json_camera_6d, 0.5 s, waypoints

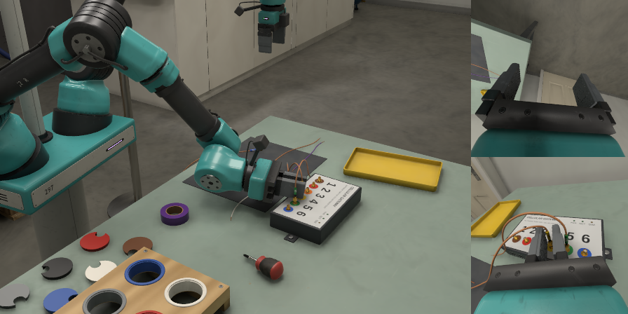R 138 64 1194, 97 19 -16, -23 46 -86, 13. L 109 -339 1659, 2 88 47, 43 -43 79, 94. Camera 684, -2 -88 -47
{"right": {"position": [0.138, 0.064, 1.194], "rotation": [0.094, -0.866, -0.491, -0.232, 0.461, -0.857], "gripper": 0.013}, "left": {"position": [0.109, -0.339, 1.659], "rotation": [-0.901, -0.188, 0.391, 0.433, -0.430, 0.792], "gripper": 0.094}}

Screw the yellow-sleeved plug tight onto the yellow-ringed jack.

{"right": {"position": [0.138, 0.065, 1.194], "rotation": [0.096, -0.871, -0.481, -0.134, 0.468, -0.874], "gripper": 0.013}, "left": {"position": [0.110, -0.339, 1.659], "rotation": [-0.901, -0.188, 0.391, 0.433, -0.431, 0.792], "gripper": 0.094}}
